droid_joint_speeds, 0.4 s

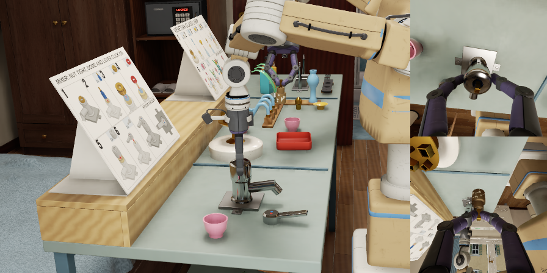R joints 128 52 -118 123 -43 29 -7, 339 -165 242, 0 58 -82, -100 1 0, 1, tips 0 -9 145, 0 9 146. L joints 107 12 -116 92 -66 15 -89, 406 143 98, 0 -1 -100, 19 -98 1, 44, tips 0 29 145, 0 -32 146. Torso joints 539. Base. Camera 150 1428 589, 24 -92 -30, -97 -24 -5

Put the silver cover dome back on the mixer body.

[0.00, -0.01, 0.00, -0.01, 0.00, 0.00, 0.00, 1.00, 0.000, 0.000, 0.000, 0.000, 0.000, 0.000, -0.02, 0.00, -0.01, -0.01, 0.01, -0.01, -0.01, 0.77, 0.000, 0.000, 0.000, 0.000, 0.000, 0.000, 0.000, 0.000, 0.000, 0.000]
